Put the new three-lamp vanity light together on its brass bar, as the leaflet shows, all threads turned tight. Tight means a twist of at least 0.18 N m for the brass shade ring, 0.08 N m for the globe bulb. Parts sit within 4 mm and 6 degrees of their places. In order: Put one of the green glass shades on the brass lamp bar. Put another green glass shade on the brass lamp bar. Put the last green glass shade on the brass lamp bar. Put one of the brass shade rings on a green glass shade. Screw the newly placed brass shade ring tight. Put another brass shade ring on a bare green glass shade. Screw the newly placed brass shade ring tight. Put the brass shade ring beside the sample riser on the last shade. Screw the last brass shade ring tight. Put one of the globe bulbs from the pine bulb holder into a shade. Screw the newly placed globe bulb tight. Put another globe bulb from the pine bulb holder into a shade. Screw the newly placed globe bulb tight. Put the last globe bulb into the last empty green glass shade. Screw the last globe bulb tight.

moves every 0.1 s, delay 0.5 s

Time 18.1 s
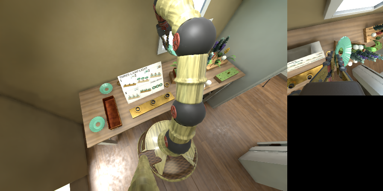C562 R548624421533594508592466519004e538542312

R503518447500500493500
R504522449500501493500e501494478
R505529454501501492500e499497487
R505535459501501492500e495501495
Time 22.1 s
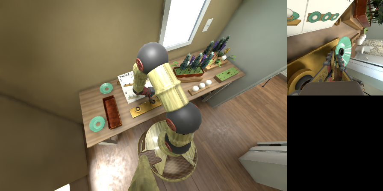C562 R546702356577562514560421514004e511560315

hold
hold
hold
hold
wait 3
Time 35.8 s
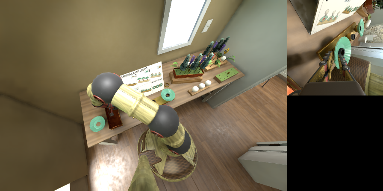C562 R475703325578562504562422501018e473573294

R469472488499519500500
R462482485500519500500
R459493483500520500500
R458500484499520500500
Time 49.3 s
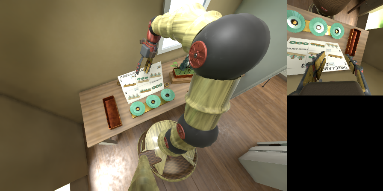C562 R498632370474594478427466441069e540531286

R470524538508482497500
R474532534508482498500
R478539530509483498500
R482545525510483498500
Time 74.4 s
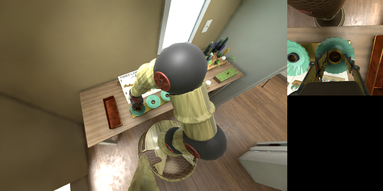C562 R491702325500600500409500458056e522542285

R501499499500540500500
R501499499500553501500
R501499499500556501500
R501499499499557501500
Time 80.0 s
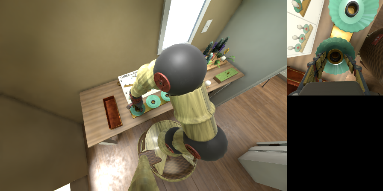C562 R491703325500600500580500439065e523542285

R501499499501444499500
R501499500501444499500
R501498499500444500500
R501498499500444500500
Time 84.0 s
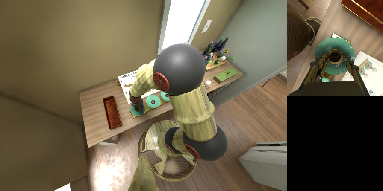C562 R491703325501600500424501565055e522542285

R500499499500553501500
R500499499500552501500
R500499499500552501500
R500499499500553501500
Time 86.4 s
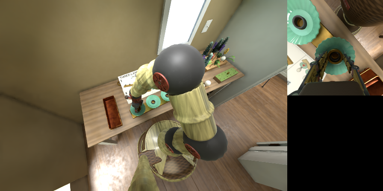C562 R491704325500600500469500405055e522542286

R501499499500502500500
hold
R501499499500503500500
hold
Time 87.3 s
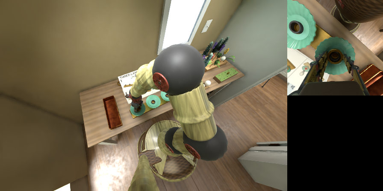C562 R490704325500600500460500409055e522542286

hold
hold
R501495500
R500482500500498500500
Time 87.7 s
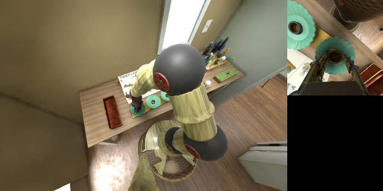C562 R491704325500600500458500409055e522542286

R499467501500494500500
R497454505500488500500
R494448511500484500500
R489446518500481500500
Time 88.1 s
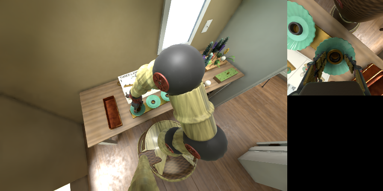C562 R491704325500600500458500409065e522542286

R486448522500480500504
R484450525500480499500
R484451527500480499500
R483452528500480500500
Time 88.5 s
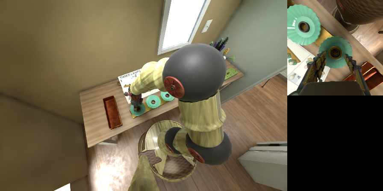C562 R490692326500600500466500406065e528537278

R482454529500480500500
R480455531500480500500
R479458534500480500500
R477461537500480500500
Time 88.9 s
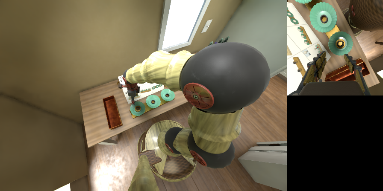C562 R484671335500600501494501400065e533533272

R476466539500481500500
R474473541500481500500
R472481544501480500500
R471493546501480500500
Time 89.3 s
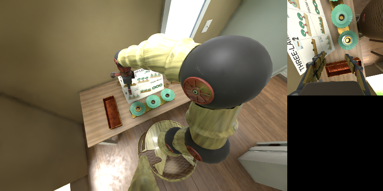C562 R476652347500600500523500403069e532531274

R471503546501480500500
R472515544501480500500
R473524542501480500500
R476532538501481501500
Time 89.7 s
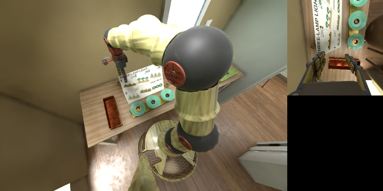C562 R466638363500600499549500413069e525533284

R479538534501481501500
R483544529501482501500
R486548524501485501500
R488551520501491501500
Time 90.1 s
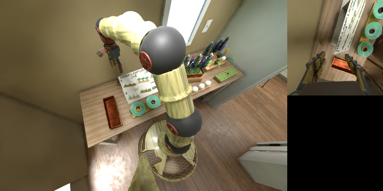C562 R453638382501600499572499431069e514542300

R490553516
R493555513
R495556510
R497556507
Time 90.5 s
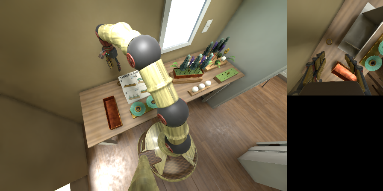C562 R444654397501600499589499454069e503556315

R498555504
R499549503
R500543501
R501535500
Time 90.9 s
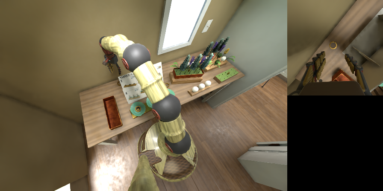C562 R439676405500600499592499461069e497569325

R502526499
R501512499
R501503499
R501498499
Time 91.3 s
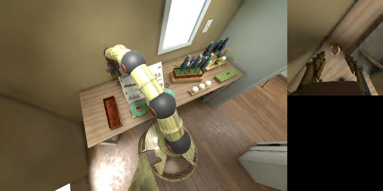C562 R437699407500600499592499461069e492581331

hold
R501500499
R501509498
R501519497
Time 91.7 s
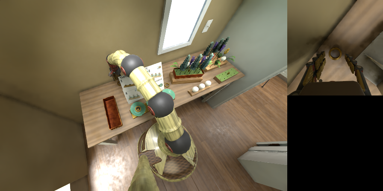C562 R438711407500600499592500461069e491587333

R501521497
R500516499
R501507499
R501501499
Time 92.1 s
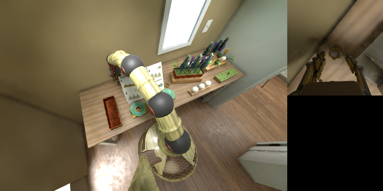C562 R437711407500600500592500461069e491587334

hold
R501498499501500500479
hold
R502498499500500500500
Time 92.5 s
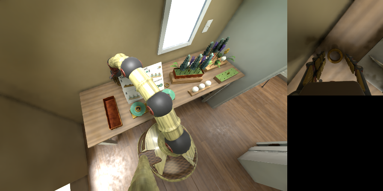C562 R437719407500600499592500461069e489592335

hold
hold
hold
hold
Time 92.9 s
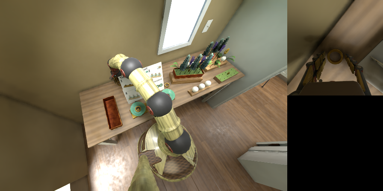C562 R437720407500600500592500461069e489592335

R501498499500500500492
hold
hold
hold
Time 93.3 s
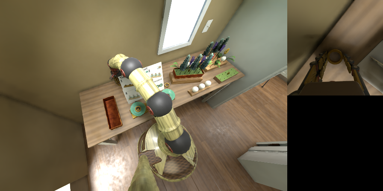C562 R437720407500600500592500461055e489592335

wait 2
R501482499
R501465498
R502449498
R504444497
R505441497
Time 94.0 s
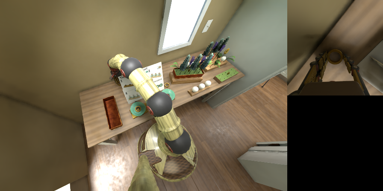C562 R437720407500600500592500461055e489592335

R507441496
R509443493
R511442492
R514442490500496500500
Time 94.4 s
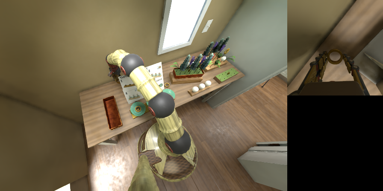C562 R438706406500600500592500461055e491585332

R516443489500492500500
R519445486499489499500
R523448483499488499500
R527452480499486499500
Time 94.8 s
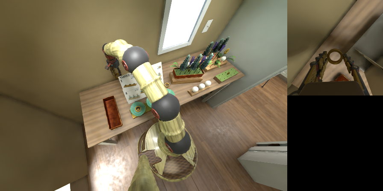C562 R440682405500600501592500461055e496571326

R531455478500486499500
R536460475500486499500
R540465472499486500500
R543472470499486500500
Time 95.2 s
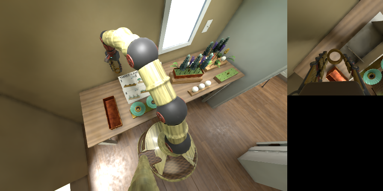C562 R447659400500600501596500472055e503558318

R544478469499486499500
R546484467499486498500
R547490466500486499500
R548495466500486499500
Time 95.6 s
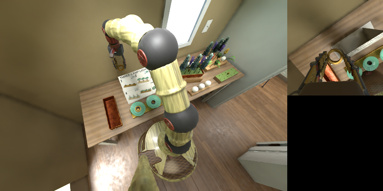C562 R460642390500600501600500492055e514545306

R548499466499486499500
R548505466499486499500
R547511467499486499500
R545517468500486499500
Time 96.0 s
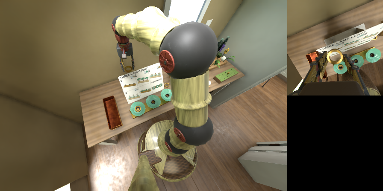C562 R477634377500600501599500512055e526536291

R543523470500486499500
R539531473500486499500
R536537475500487499500
R530543479500487498500
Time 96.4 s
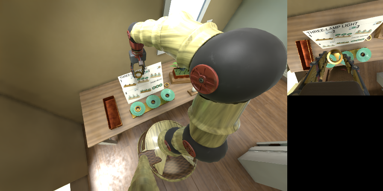C562 R496635363499600500595501532055e537530275

R526547482500486499500
R520550486500486499500
R517551489500486499500e495506524
R513553491500486499500e493508532
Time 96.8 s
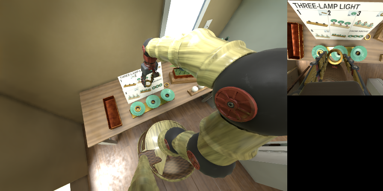C562 R513647352499600500586501551055e543529264

R509552493500487500500e492510536
R506548495501489500500
R504541497501490500500
R503533498501493500500
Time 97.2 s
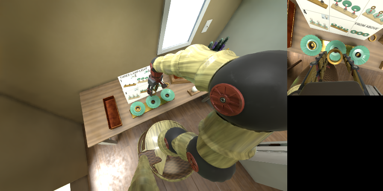C562 R523668345500600500574500567055e543531266

R502524499501496500500
R501513499
hold
R501498499500500501500
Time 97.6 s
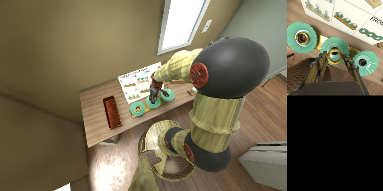C562 R526689342501600500561500579055e540536279

hold
hold
R501499499
R500501499
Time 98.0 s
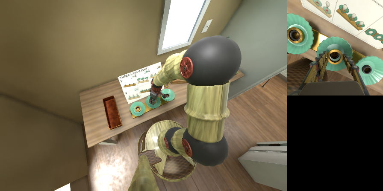C562 R526699342501600500557499582055e538540288

R500502499
R500503499
R501503499
R501503499
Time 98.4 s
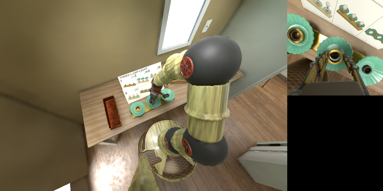C562 R526698342500600500557500582055e538540288

R501503500
R501503499
R501503499
hold
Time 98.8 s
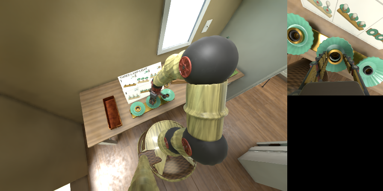C562 R526700342500600500557500582055e538541289

hold
R501500499500522500500
R501500499500545500500
R501500499500555501500
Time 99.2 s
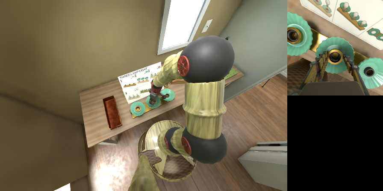C562 R526702342500600500557500582055e538542291

R501500499500556501500
R501500499500556501500
R501500499500556501500
R501500499500556501500
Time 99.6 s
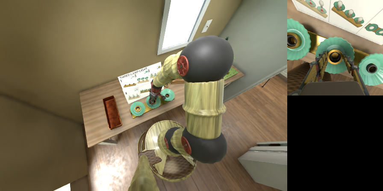C562 R526702342500600500572500569055e538542292

R501500499500556502500
R501500499501556502500
R501500499501556501500
R501500499501556501500
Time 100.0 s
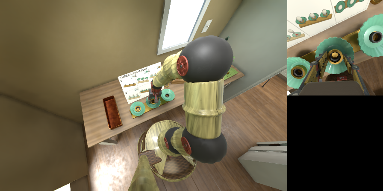C562 R526702342501600500600499495055e538542292

R501500499501556501500
R501500499501556501500
R501500499501556501500
R501500499501556501500
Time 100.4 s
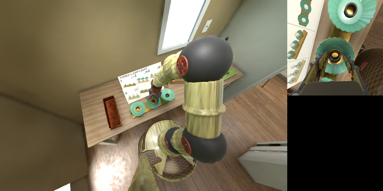C562 R526702342501600500565499424055e538542292

R501500499501556501500
R501500499501556501500
R501500499500552500500
R501499499500533500500
